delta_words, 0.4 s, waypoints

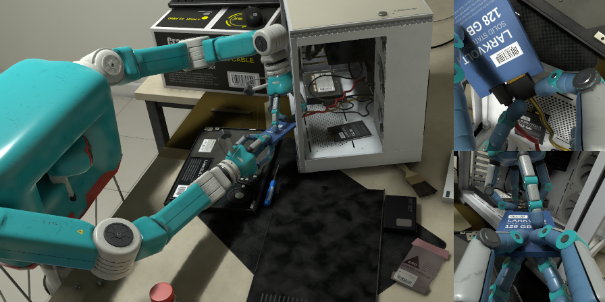R -13 831 1152, 70 -6 71, 64 49 -59, 7, tips 0 -10 122, 10 0 122, 0 10 122, -10 0 122. L 55 833 1235, 14 93 -33, -84 29 47, 15, tips 0 16 112, 80 0 120, 0 -13 112, -81 0 119. Camera 936, -8 59 80, 99 14 0

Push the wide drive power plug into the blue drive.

R up 1 away 1 tipaway 0 close 7t500516490i467502470m501469475r527503481 L left 2 up 1 near 3 tipaway 0 close 15t500494496i497500502m500508495r504500502
